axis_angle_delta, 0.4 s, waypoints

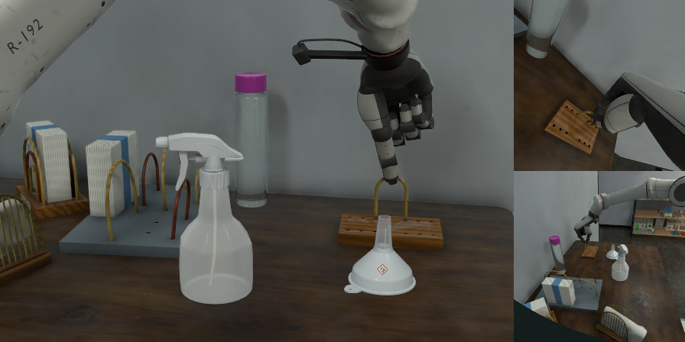R 873 -29 100, 2 -20 -98, 91 41 -6, 0, tips 22 56 176, 23 77 178, 9 64 89, -14 61 79, -31 60 72. Camera -115 -462 400, 79 55 -27, 57 -82 -1

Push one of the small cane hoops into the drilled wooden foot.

position: 0.1 -0.1 -0.2; rotation: 0.01 0.12 -0.99 0.5; thumb: 0.2 1.0 -0.3; index: 0.2 -1.1 -0.3; middle: 0.0 0.0 0.0; ring: 0.0 0.0 0.0; little: 0.1 0.0 0.1
